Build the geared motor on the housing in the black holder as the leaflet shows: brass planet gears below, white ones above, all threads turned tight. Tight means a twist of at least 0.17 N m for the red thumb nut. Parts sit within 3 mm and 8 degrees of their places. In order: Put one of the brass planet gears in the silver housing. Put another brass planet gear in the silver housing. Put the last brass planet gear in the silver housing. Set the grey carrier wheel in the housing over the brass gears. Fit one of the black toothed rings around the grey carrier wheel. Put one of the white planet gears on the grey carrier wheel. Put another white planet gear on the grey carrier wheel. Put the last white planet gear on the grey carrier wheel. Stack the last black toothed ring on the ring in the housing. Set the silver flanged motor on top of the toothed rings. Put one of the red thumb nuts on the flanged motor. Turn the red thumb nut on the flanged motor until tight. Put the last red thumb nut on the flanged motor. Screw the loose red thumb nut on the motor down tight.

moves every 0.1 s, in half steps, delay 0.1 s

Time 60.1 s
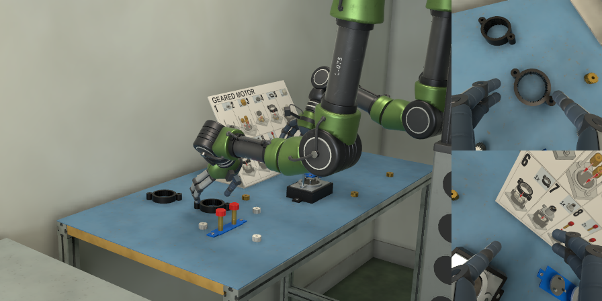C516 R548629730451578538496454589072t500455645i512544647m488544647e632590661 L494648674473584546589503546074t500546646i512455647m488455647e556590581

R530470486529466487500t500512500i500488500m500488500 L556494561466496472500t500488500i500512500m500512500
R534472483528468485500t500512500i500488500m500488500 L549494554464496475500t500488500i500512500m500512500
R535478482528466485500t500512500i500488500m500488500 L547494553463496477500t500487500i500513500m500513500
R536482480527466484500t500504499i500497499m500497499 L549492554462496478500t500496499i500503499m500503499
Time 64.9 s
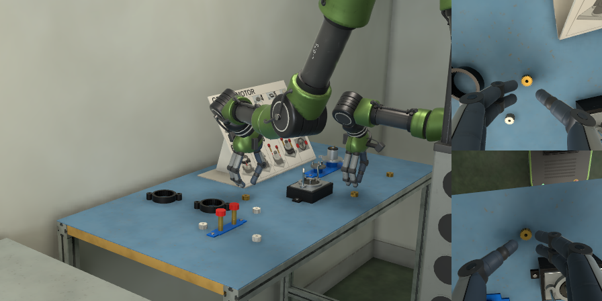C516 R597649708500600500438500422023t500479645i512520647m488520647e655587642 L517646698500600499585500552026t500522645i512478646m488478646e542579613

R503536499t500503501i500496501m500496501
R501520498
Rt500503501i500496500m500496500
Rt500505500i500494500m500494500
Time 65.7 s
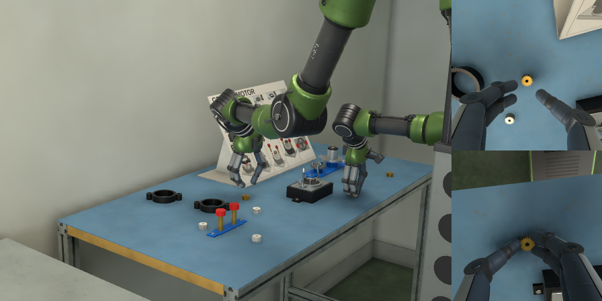C516 R598657709500600500437500422012t500483646i512513647m488513647e654587643 L517646698500600500585500552026t500522645i512478646m488478646e542579613

R499500497i500491496
R500494496i500490496m500491496
R500484496
R501472498
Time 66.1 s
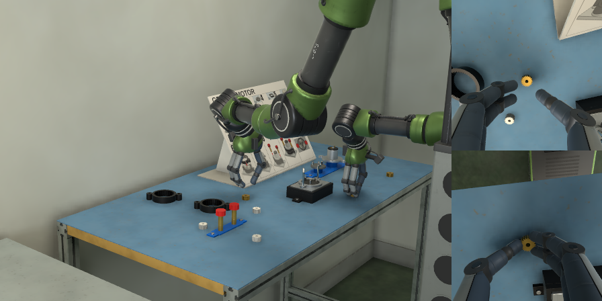C516 R598657709500600500438500422009t500486645i512512646m488512646e654587643 L517646698500600499585500552026t500522645i512478646m488478646e542579613

R501462498
R501460498
R501470498
hold
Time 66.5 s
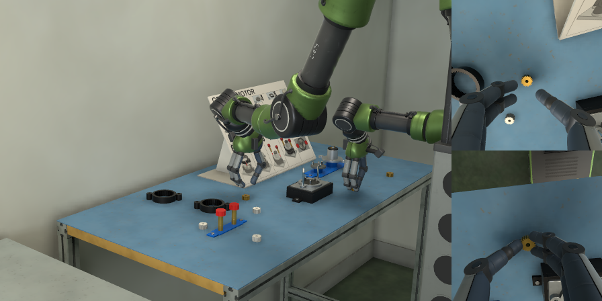C516 R598651709500600500438500422009t500486645i512512646m488512646e654587642 L517646698500600499585500552026t500522645i512478646m488478646e542579613

hold
hold
R485478498500488500500 L500522500t500497500i500503500m500503500
R469456500500474500500 L500546504t500497499i500502500m500502500
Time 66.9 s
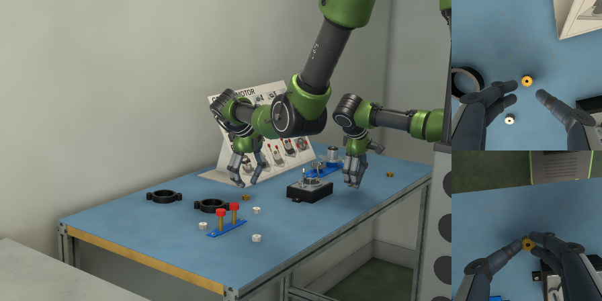C516 R598650709500600500438500422009t500486645i512512646m488512646e654587642 L517646698500600499585500552026t500522645i512478646m488478646e542579613

R458442500500462500500 L500558504t500498500i500503500m500503500
R457440501500456500500 L501552503t500497499
R457444501500454500500 L501534498t500493498i500505499m500505499
R460448501500454500500 L502518497t500496500i500504500m500504500
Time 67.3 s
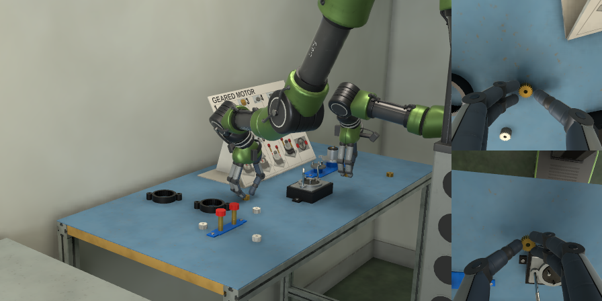C516 R591640710500600500457500410009t500486645i512512646m488512646e654587644 L517656699500600499585500552019t500518645i512482646m488482646e541577616

R458454500500454500500 Lt500498501i500504500m500504500
R457458501500454500500 Lt500504502i500504501m500504501
R451464503500452500500 Li500504500m500499500
R447470502500452500500 Lt500496499i500502499m500502499
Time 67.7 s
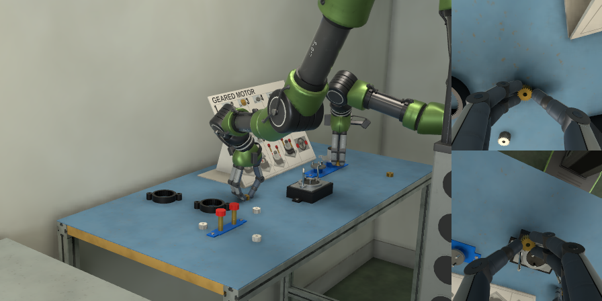C516 R583632710501600500484500401009t500486645i512512646m488512646e652588646 L517657699500600500585501552014t500517645i512485647m488485647e541577616

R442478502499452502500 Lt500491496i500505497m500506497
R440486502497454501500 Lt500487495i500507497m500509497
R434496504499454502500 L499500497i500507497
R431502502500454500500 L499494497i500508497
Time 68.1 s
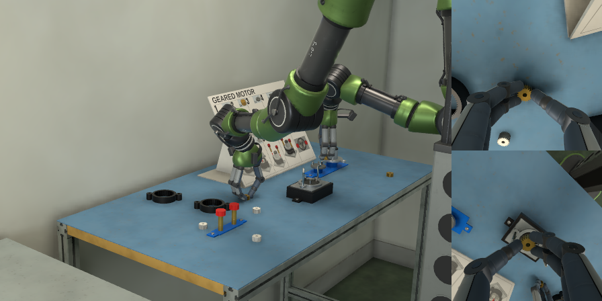C516 R573629711501600499512499401009t500486645i512512646m488512646e648589650 L517657699500600500585500552010t500514644i512487646m488486646e541577616

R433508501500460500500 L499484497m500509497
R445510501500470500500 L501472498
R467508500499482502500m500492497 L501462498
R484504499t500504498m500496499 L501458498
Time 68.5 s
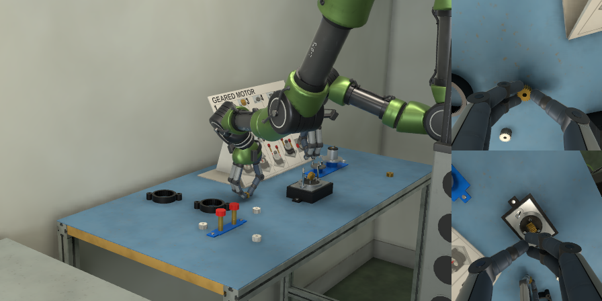C516 R562631712502600499535499406000t500495641i512505643m488505643e642590654 L517654699500600500585500552010t500513644i512487646m488486646e541577615

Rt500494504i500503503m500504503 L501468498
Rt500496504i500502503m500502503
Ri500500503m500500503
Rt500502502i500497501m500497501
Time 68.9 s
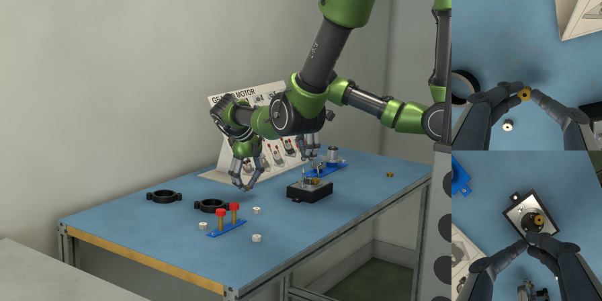C516 R561631712501600499537498407000t500491644i512507646m488507646e641590654 L517650699500600500585501552010t500513644i512487646m488486646e542578614

Rt500499501i500503500m500502500
Rt500489500i500513500m500512500
Rt500486500i500515500m500515500
hold
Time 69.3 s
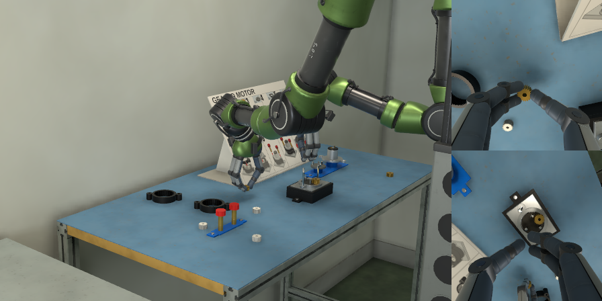C516 R560631712501600499537498407009t500486646i512513647m488512647e641590654 L517650699500600499585500552010t500513644i512487646m488486646e542578614

hold
hold
hold
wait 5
Lt500491497m500510496
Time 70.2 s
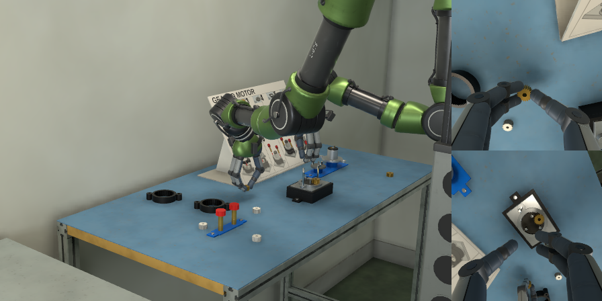C516 R560631712501600499537499407025t500478646i512521647m488521647e641590654 L517650699500600499585500552010t500513644i512487646m488486646e542578614

R512510491500492500500
R528528482502480501500t500502500i500498500m500498500
R539548475502468501500t500503499i500497499
R540560473503462502500t500501500i500499500m500499500
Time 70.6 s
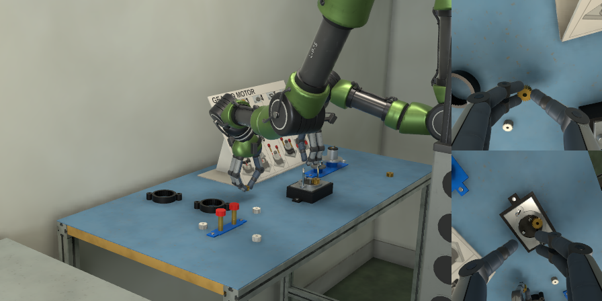C516 R563634710501600499543499410024t500479646i512520647m488520647e643590653 L517650699500600499585500552010t500514644i512487646m488486646e542578614

R532562480502466501500t500503499i500498499m500498499
R517558487502478501500t500501500i500500501m500499500
R506542494t500504500i500496500m500495500
R501526498t500504500i500496500
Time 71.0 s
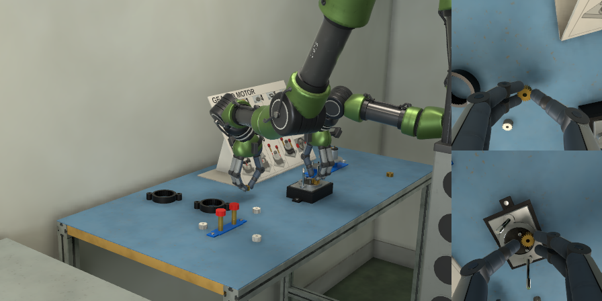C516 R568644707500600500558500419020t500481645i512519647m488518646e651588648 L517650699500600499585501552010t500514644i512487646m488486646e542578614

Rt500504500i500495500m500495500
Rt500504500i500495500m500495500
Rt500499500i500499500m500499500
Rt500505498i500497499m500497499 Li500507498
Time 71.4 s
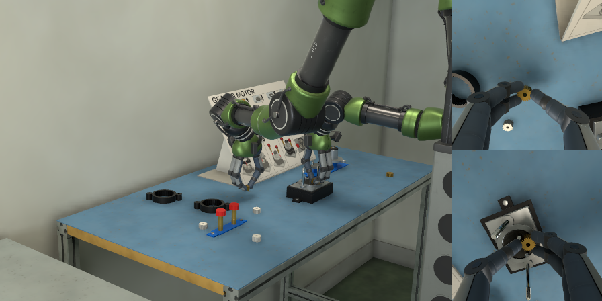C516 R568646707500600500559500419012t500485646i512514647m488514647e651588647 L517650699500600500585500552010t500514644i512487646m488486646e542578614

Rt500510496i500494497m500494497
Rt500513494i500491496m500492496
R501500498t500511495m500492497
R501496498t500511496i500491497m500491497
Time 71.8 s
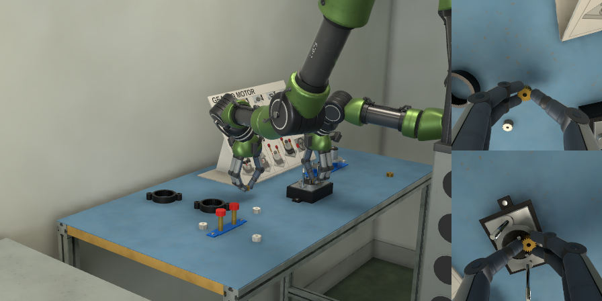C516 R568647707500600500559500419009t500487644i512514646m488513646e651588647 L517650699500600499585500552010t500514644i512487646m488486646e542578614

R501488498
R501476498t500510496
R501464498
R499458497
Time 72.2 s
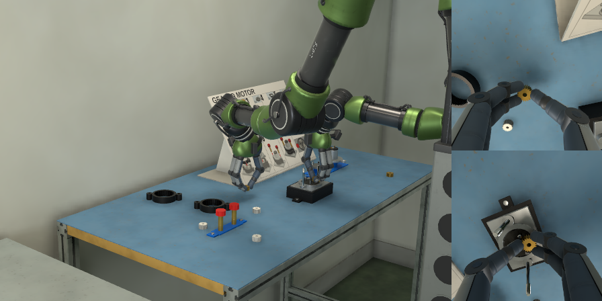C516 R568644707500600500559500419009t500487644i512514646m488514646e652588647 L517650699500600499585500552010t500514644i512487646m488486646e542578614

R499466497
R499480497
R501492498
hold
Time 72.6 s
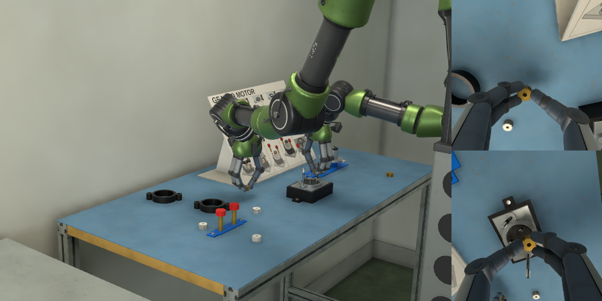C516 R568639707500600500559500419009t500487644i512514646m488514646e651588647 L517650699500600499585500552010t500514644i512487646m488486646e542578614

hold
R490488505498510499500
R481476512498520499500
R471466520497528498500
R470466519497532498500
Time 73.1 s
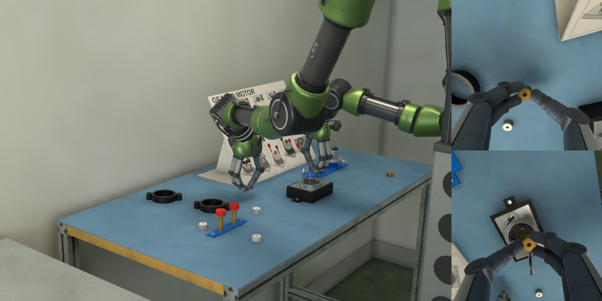C516 R566638708501600500555499416009t500487644i512514646m488514646e649588649 L517650699500600499585501552010t500514644i512487646m488486646e542578614

R472468518497530498500
R477472514498524499500
R485480509
hold
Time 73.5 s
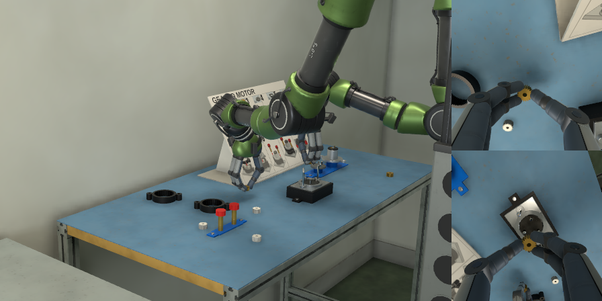C516 R561632712501600497539497408009t500487644i512514646m488514646e641590654 L517650699500600499585500552010t500514644i512487646m488486646e542578614

hold
hold
R501526498
R503552499
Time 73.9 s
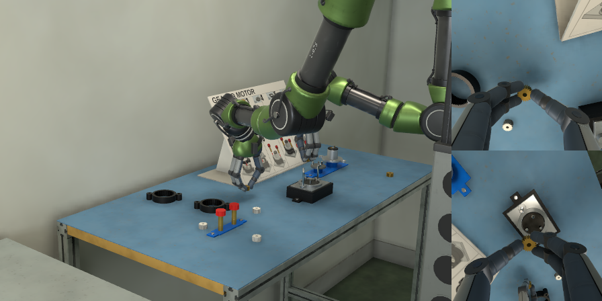C516 R560631712501600497537497407009t500487644i512514646m488514646e640590655 L517650699500600499585500552010t500514644i512487646m488486646e542578614

R503568499498500499500
R503562499
R501544498
R501528498
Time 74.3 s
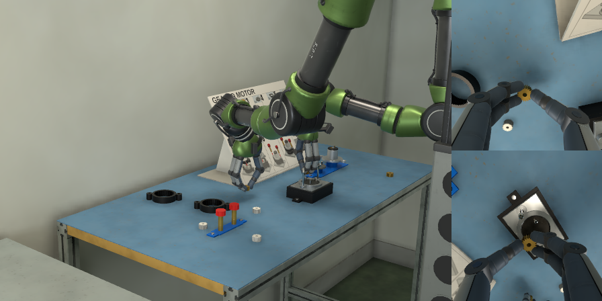C516 R560642713502600496537496407009t500487644i512514646m488514646e640590654 L517650699500600499585500552010t500514644i512487646m488486646e542578614

R501516498
R501512498
R501508498
hold
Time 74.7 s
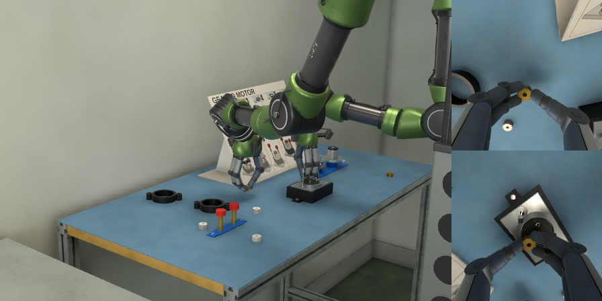C516 R560646713502600497537496407009t500487644i512514646m488514646e641590654 L517650699500600499585500552010t500514644i512487646m488486646e542578614

Ri500490496
hold
hold
R501500498t500505498i500495498m500495498
R501502498t500501500i500500501m500499500
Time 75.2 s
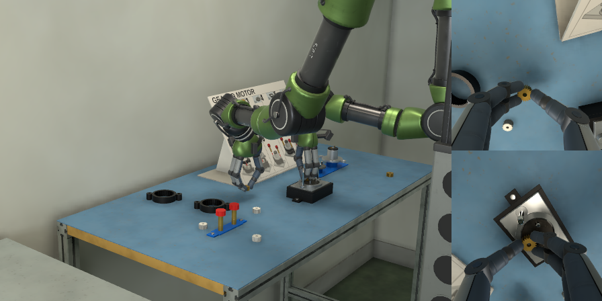C516 R560646713502600497537496407009t500487644i512514646m488514646e641590654 L517650699500600499585500552010t500514644i512487646m488486646e542578614

Rt500499500i500502500m500502500
Rt500498500i500503500m500503500
Rt500497500
hold
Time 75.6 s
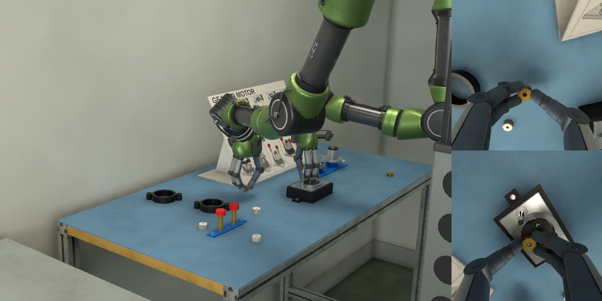C516 R561646713502600497537496407013t500485645i512516647m488516646e641590654 L517650699500600499585500552010t500514644i512487646m488486646e542578614

R501496498
R501490498 Lm500511495
R501466498
R506442499t500497500i500503500m500504500 L504494498
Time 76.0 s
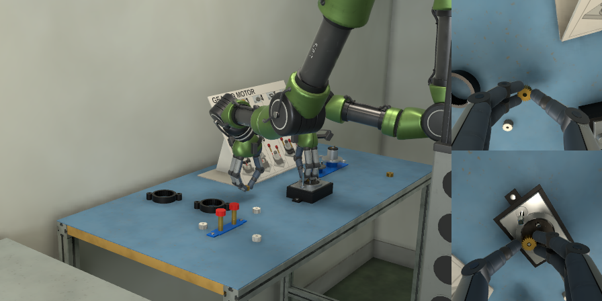C516 R561646713502600497537496407017t500483645i512517647m488517646e641590654 L517650699500600499585500552010t500514644i512487646m488487646e542578614

R528420512500504500500t500496500i500504500 L522476499
R553416528501510498500t500496501 L543454503
R582428546503518499500t500497501m500502500 L567432506499500502500
R601448558503522499500 L582418511
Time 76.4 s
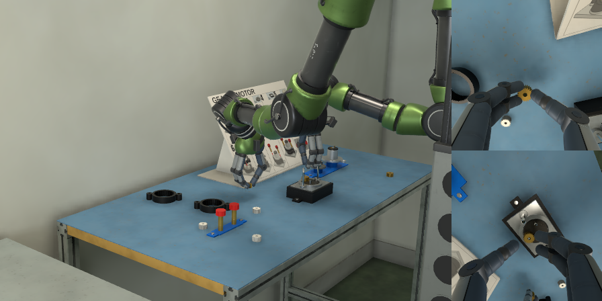C516 R564634715502600497535496406024t500480645i512521647m488520646e641590653 L520647699500600500585500552010t500514645i512487646m488487645e543579613

R612466565503526499500 L596416513497500501500
R616478567501526498500t500499500 L605424513497500501500
R615486569503528499500 L614444514
R615492569503528499500 L621466514497500501500
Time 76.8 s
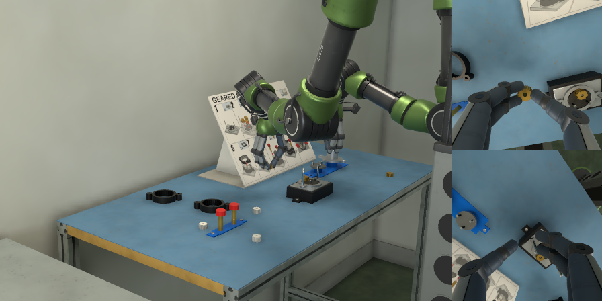C516 R583627726501600497521497402026t500478646i512521647m488521646e643589648 L535633701499600498585502552010t500514645i512487646m488487645e550581611

R616500567503530499500 L618488515
R616508567503530499500 L609504514
R614520566503530499500 L588512510
R611534567503528499500 L565514505
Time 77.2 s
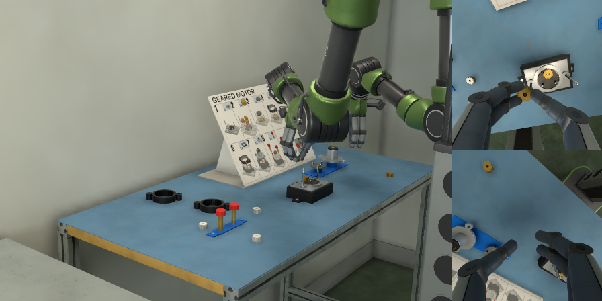C516 R603627738500600498504498400027t500477646i512521647m488521646e640589645 L556629704498600497585503552010t500514645i512487646m488487645e557582612

R606550564503528499500 L537508502500500500500
R601562561504526498500
R591568554504522498500
R581566548503518499500
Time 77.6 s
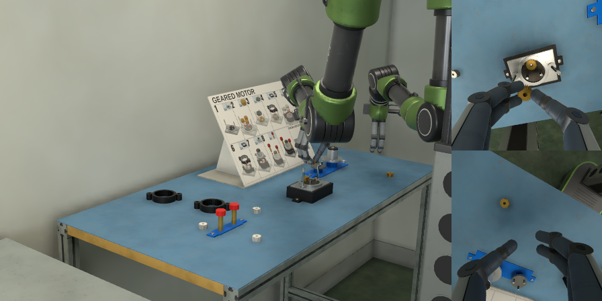C516 R622634750500600499487499401027t500477646i512521647m488521646e636590648 L564631705498600497585504552010t500514645i512487646m488487645e559582612

R564556537503514499500
R548540525503510499500
R527522514 Lm500509496
hold
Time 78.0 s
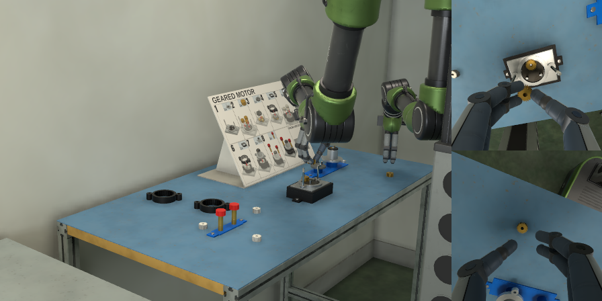C516 R634645757500600500478500403027t500477646i512521647m488521646e634590653 L564631705498600497585503552010t500514645i512487646m488487645e559582612

hold
hold
hold
hold
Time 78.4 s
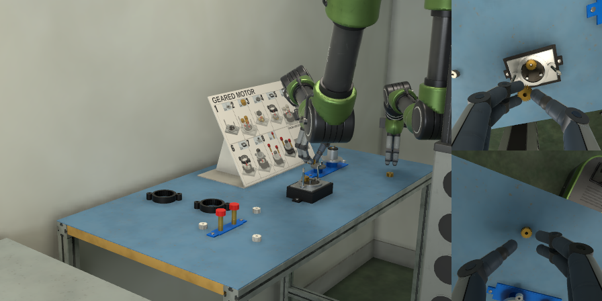C516 R636646758500600500477500403027t500477646i512521647m488521646e634590654 L564631705498600497585503552010t500514645i512487646m488487645e559582612

R501522498t500502500i500499500 L501526498503500499500
R502546501t500506498i500496499m500496499 L500552500507498500500
R502558501t500502500i500499500m500499500 L501568498507498500500
R502552501t500504499i500496499m500496499 L501562498507498500500
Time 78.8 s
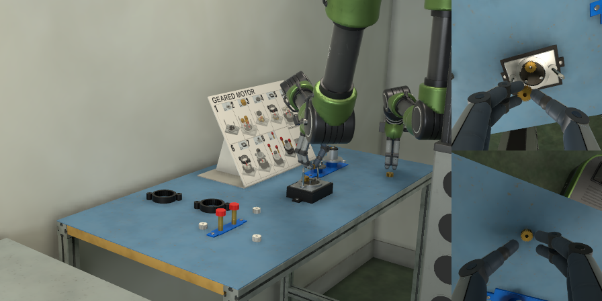C516 R636651758500600500477500403022t500481645i512519646m488520646e634590654 L564636705498600499585502553010t500514645i512487646m488487645e559582611

R501534498t500501501i500498501m500498501 L501544498
R501518498t500503501i500496501m500496501 L499528497
R499506497t500503501i500496501 L499516497t500493497i500505498m500508497
Rt500505500i500494500m500495500 L499512497
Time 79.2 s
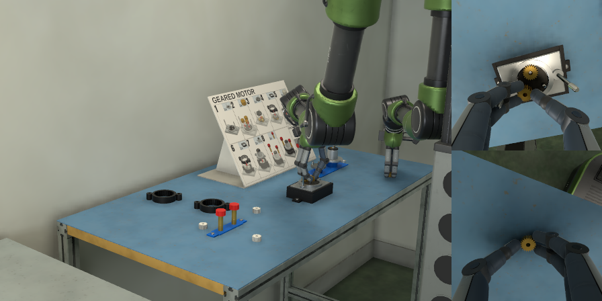C516 R636657759500600500477500403017t500483646i512517647m488517647e634590655 L564644705498600501585501553010t500514645i512487646m488487645e559583610

Rt500506500m500494500 L501508498
Rt500501499i500493499m500499499
R500502500500500500500t500500499i500492499m500500499
Rt500506498i500494498m500494498
